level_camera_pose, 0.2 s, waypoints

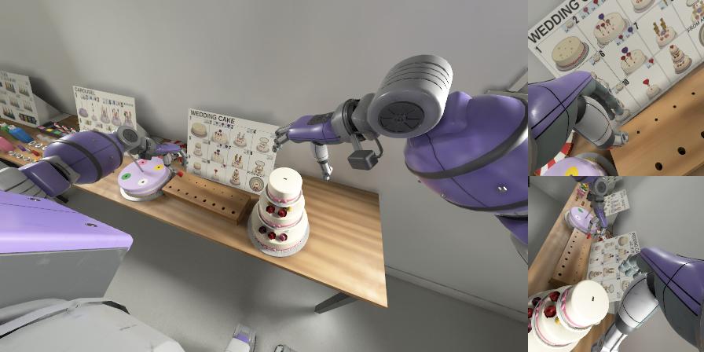R 82 277 293, 3 98 18, -77 -9 63, 96, tips 15 -19 119, 21 113 120, 4 113 121, -13 114 118. L -344 511 508, 6 100 -3, -51 1 -86, 26, tips 15 -26 125, 24 -67 126, 6 -68 125, -10 -41 65. Base. Head 20 48. Camera 636, 0 74 67, 100 0 0
R521569323503598518423491563096t500500500i500500500m500500500r500500500 L414628377506600497449501414026t500500500i500500500m500500500r500500500 B500500500 E500500

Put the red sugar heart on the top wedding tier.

R532568318502599511427493568096t499500500 L408630380501600499458500409027t500500499i500500499
